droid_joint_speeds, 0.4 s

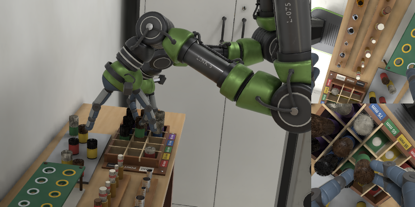R joints -22 -20 113 -36 -75 -113, 367 -172 102, 0 0 -100, -76 65 0, 21, tips 0 -20 145, 12 18 146, -12 19 147. L joints -20 -22 134 -22 -79 -147, 360 161 223, 0 0 -100, 96 26 0, 126, tips 0 75 145, 12 -74 147, -12 -74 147. Torso joints 820. Base. Camera 160 1187 675, 11 -93 -36, -99 -14 5

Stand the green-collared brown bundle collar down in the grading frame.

[0.00, 0.02, -0.20, -0.03, 0.15, 0.11, 0.95, 0.000, 0.000, 0.000, 0.000, 0.000, 0.000, 0.000, 0.000, 0.000, 0.00, 0.00, 0.00, 0.00, 0.00, 0.00, 0.00, 0.000, 0.000, 0.000, 0.000, 0.000, 0.000, 0.000, 0.000, 0.000, 0.000, 0.000, 0.000, 0.000]
